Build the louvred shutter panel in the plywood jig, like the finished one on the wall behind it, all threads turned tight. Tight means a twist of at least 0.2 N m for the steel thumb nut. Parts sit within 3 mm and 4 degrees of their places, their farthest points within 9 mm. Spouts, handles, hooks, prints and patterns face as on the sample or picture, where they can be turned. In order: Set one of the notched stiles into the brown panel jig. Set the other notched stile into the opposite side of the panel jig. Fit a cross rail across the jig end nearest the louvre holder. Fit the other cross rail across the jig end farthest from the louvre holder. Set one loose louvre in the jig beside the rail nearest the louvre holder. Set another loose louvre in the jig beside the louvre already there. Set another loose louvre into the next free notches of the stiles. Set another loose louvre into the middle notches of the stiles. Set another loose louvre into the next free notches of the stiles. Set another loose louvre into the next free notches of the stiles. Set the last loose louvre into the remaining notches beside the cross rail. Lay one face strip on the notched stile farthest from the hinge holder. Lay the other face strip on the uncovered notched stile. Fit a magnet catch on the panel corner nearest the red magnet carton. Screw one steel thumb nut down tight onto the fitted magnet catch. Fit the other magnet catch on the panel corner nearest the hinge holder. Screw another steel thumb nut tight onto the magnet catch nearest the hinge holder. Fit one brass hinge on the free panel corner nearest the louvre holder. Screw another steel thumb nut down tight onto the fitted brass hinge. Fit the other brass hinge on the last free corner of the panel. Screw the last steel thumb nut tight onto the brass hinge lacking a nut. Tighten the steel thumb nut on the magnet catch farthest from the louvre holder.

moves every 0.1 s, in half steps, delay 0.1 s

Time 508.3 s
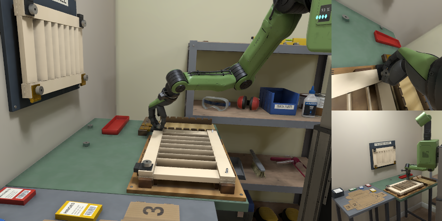C514 R499577499511599512431499572016t514529624i523560625m507560625r490541562e580525504

Rt506535485r500500497
R500502500497506501500
R500502500497514503500i498482493m498484492r500501497
R502502501494522506500
R501504503493528508500
R501504503493532510500t508534485r500501499
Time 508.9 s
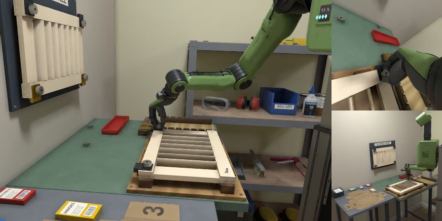C514 R498577499509599509437499578016t512529624i523560625m505560625r490542557e579525503

R503504503493532510500
R503504503493532508500
R503504503493532508500t511534485r500501499
R501504503493532508500
R502504501495534509500
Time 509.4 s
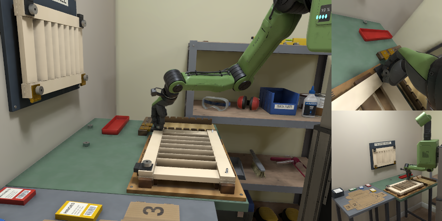C514 R499577500501600501462500592015t511529624i524559625m504560624r490543556e578526502

R502504501496534507500
R499506502497534503500i497481492
R499504502496534499500
R497504501497534497500
R496504501499528496500t512533485i494481491m501486493
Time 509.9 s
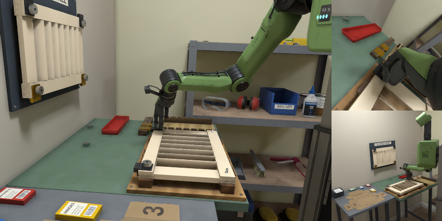C514 R499578499497600498491502600013t511531623i526559625m504558624r490543555e574527498

R496502501499520496500
hold
Rt515533486i494481492
R499504502500502500500
hold
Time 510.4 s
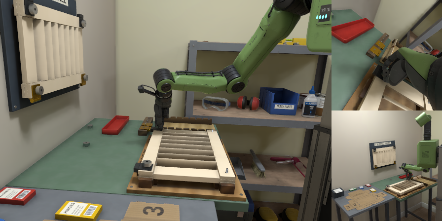C514 R499578499499600497505503600014t510530623i525559625m504559624r490543555e570527495

R500502500500504500500
R500502500499512497500
R498500499500522494500
R498500499500530494500t506534485
R499500497500530494500
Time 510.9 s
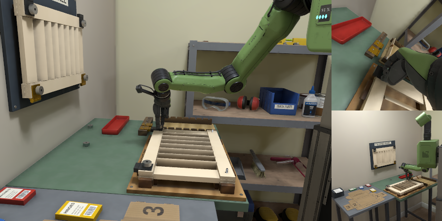C514 R499578500501600497514503599015t517529624i522559625m504559624r490543555e567527493

R501500498499520496500
hold
R501500498500502500500
Rt508534485i498482492m502483491
Rt506525491i498486494m501486493
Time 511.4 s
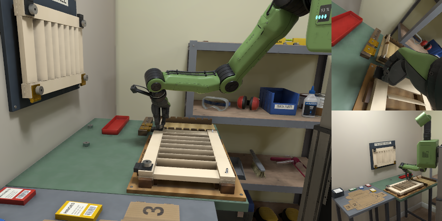C514 R499577500503600497527502596015t514530624i522559625m504560625r490543555e563526490

Rt502509497i499495498m500495498
Rt499499500i499501500m498500500
Rt500498500i499502500m499502500
Rt500497500i499504500m499503500
Rt501497500i499504500m500504500
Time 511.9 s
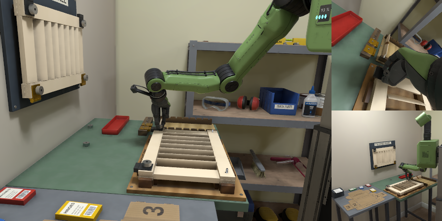C514 R499577500503600497528502596019t513527624i523560625m503562625r490543555e563526490

Rt501496500i500508500m501507500r500498504
Rt501498500i501509500m502506500r500497506
Ri501508500m502503500r500498508
Ri501502500m502501500
Ri500499500r500500504
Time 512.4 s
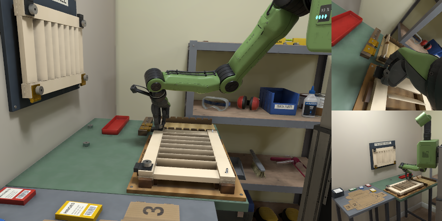C514 R499578500503600497528502596031t514524624i523571625m505569625r490540561e563526490

Ri500498500
Rr500500502
hold
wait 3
R502498501500496500500
R502496501501488503500
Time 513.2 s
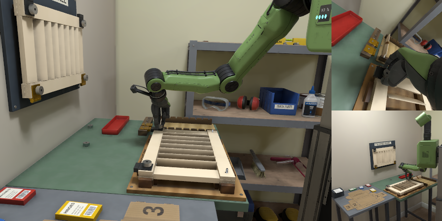C514 R499578500503600497527502596031t514523624i523570625m506569625r490541566e563526490

R500496500500478506500
R500498500500470506500
R502500501500466506500
R502500501502464507500
R501500498502464507500
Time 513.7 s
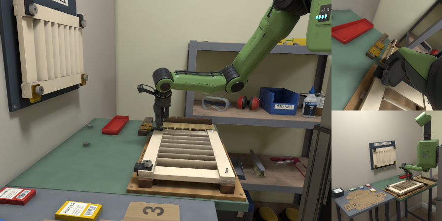C514 R499577500499600498503502600031t514523624i523570625m506569625r490541566e570527495

R501500498501466503500
R499500497503466499500
R499500497504464495500
R499500497504466493500
R496500499505468491500
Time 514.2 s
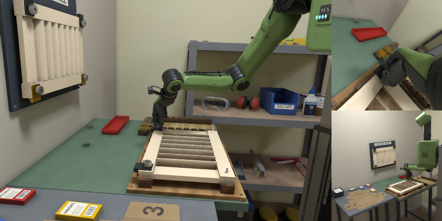C514 R499577500500600500470500595031t514523624i523570625m506569625r490541566e577526501

R498500499505474491500
R499500497504482493500
R499500497501490496500
hold
hold
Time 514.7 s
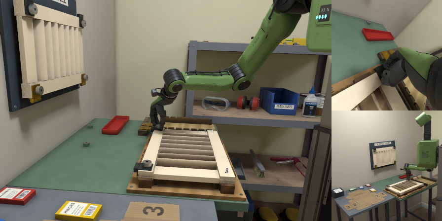C514 R498577499506600503453500588031t514523624i523570625m506569625r490541566e578526502

R502502501t501503500i500497500m500496500
Ri500496500m500495500
Rt500503500m500495500
R503500499t500498500i500496500m500495500
Ri500496500m500495500
R500500500i500496500m500495500
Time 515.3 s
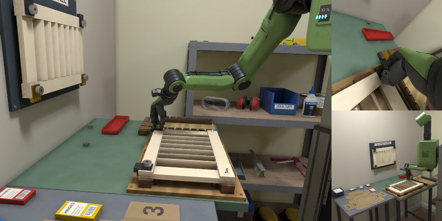C514 R499577499506600503453500588024t515526624i524565625m506564625r490541566e578526502

Rt500499501i500496501m501500500
Ri500496500m500501499
Ri500499500m500499500
Rt501510498i499496498m500494498r500500499
Rt502522494i498490496m499488496r500500497
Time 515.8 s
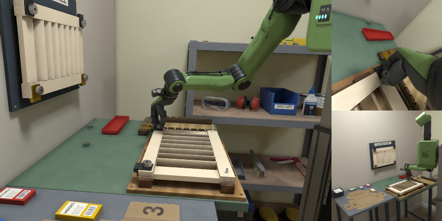C514 R499577500506600503453500588023t515523625i524561626m506562626r490541566e578526502

Rt503532488i497484494m499483492
Rt504533486i497483493m499483491r500500497
Rt504534486i497482493m499482491r500500497
R502498501499506504500
R502498501498516506500r500500497
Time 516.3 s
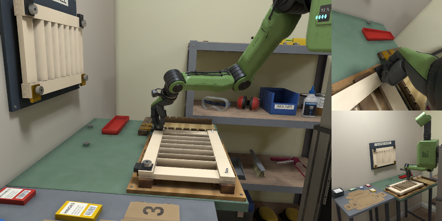C514 R499577499505600503454500589015t514528624i522560625m503558625r490541561e578526502

R504500501495526509500i498481492m504485492
R504502501494532511500r500501497
R502502501495536509500
R499502497494536506500
R497502497496538501500i496483493r500501498
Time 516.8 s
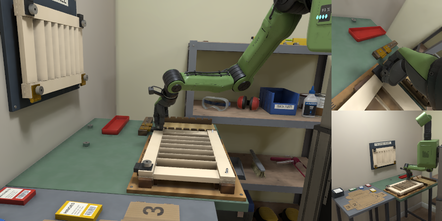C514 R500577500497600499479501598015t512528624i524558625m510558624r490542558e577526501

R495502496497536497500t508534485
R497502497497530497500t511534486m495483492
R497502497499522497500
R497502497499512497500t515534486m495481491r500501500
hold
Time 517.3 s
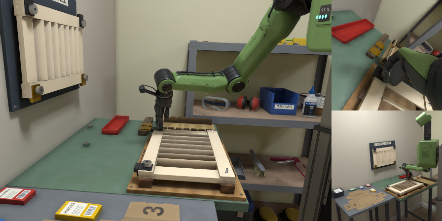C514 R499578500499600498505502600014t507529623i523557625m509559625r490542556e571527495

R499502496t517534486
Rt517534485i497483492m502489494
R499502497500502500500
R496502499499512496500i496481491m503491495
R496500499500524494500
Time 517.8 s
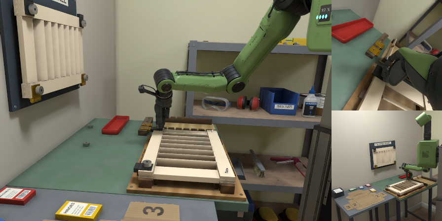C514 R500578500499600498507502600012t510530623i524560625m503554624r490543556e570527495

R494500498500530494500
R494502498499530496500
R492502499501518498500
R490500499t516532486i500479492
hold
